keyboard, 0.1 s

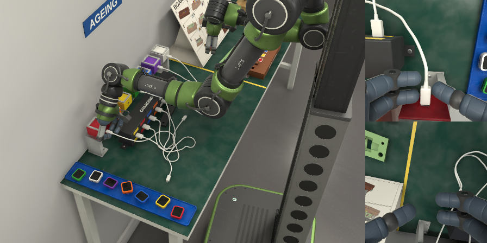R 108 1136 1491, -8 100 1, -12 0 -99, 22, tips 0 -20 130, 12 19 131, -12 19 131. L -248 1196 1087, 0 100 3, -48 3 -88, 12, tips 0 15 130, 12 -14 131, -12 -15 131. Base. Camera 1292, 0 72 69, 100 0 0

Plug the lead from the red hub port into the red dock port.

R> x1 L> x8 thumb 0 -2 0 index 0 2 0 middle 0 2 0
